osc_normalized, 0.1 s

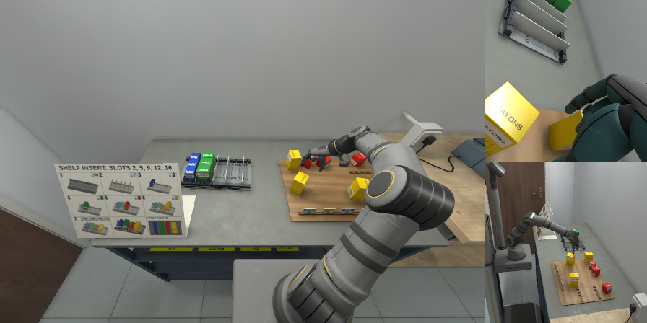R 512 -137 152, 0 0 -100, 60 80 0, 43, tips 12 1 104, 12 78 105, 5 36 62. Base. Head 0 46. Camera 23 159 682, 70 0 -72, 0 -100 0

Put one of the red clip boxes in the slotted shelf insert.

[0.000, 0.000, 0.000, 0.000, 0.000, 0.000, -0.08, 0.000, 0.000, 0.000, 0.000, 0.000, 0.000, 0.000, 0.000, 0.000, 0.000, 0.000, 0.000, 0.000, 0.000]
